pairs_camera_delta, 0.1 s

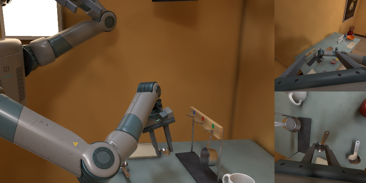R 106 231 1013, 25 89 38, -94 32 -13, 42. L -188 -308 970, 74 60 -31, -52 20 -83, 128. Camera 1371, 1 -97 -24

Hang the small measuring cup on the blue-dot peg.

R: position x=+1 y=-16 z=+1 rotation rx=-6.4 ry=-8.6 rz=-6.7 grip=-14 | L: position x=+0 y=+0 z=+0 rotation rx=+0.0 ry=+0.0 rz=+0.0
